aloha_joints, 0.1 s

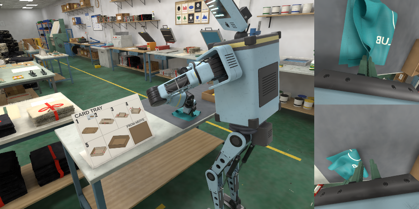R joints 83 12 -86 75 -98 90 55, 460 -32 908, -17 0 -98, 13 -99 -2, 20. L joints 69 44 -104 124 -145 47 -75, 309 72 830, 20 -47 -86, 11 -86 50, 2. Torso joints 505. Base. Camera -525 1073 1474, 71 -58 -40, -64 -76 -5
[1.200, 0.767, -1.808, 2.158, -2.529, 0.823, -1.313, 0.02, 1.443, 0.205, -1.508, 1.301, -1.713, 1.571, 0.964, 0.18, 0.505, 0.000, 0.000, 0.000]

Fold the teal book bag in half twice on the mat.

[1.180, 0.748, -1.807, 2.135, -2.541, 0.813, -1.308, 0.00, 1.443, 0.205, -1.508, 1.301, -1.714, 1.570, 0.964, 0.18, 0.505, 0.000, 0.000, 0.000]
